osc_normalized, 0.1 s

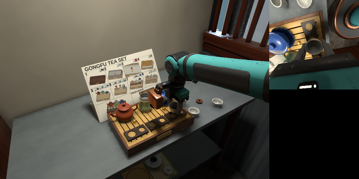R 529 19 917, 0 -1 -100, -100 -6 0, 52. Camera 76 397 1425, 76 -32 -57, -42 -90 -6

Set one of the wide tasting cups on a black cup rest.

[0.004, 0.150, -0.001, 0.000, 0.000, 0.000, 0.15]
